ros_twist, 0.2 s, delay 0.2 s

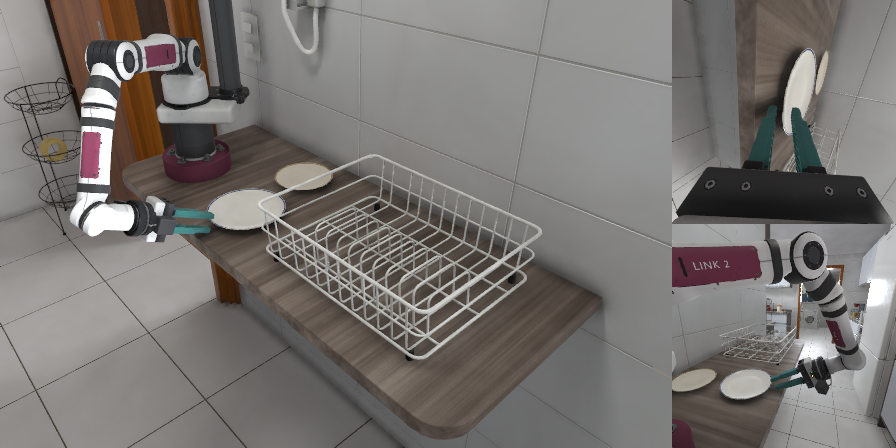R 306 103 910, -66 59 -47, -35 31 88, 20. Camera 1248 443 1523, -84 -6 -54, -6 100 -1

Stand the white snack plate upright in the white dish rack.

twist: {linear: {x: -0.031, y: 0.029, z: -0.002}, angular: {x: 0.00, y: 0.00, z: 0.00}}
gripper: {position: 0.020}
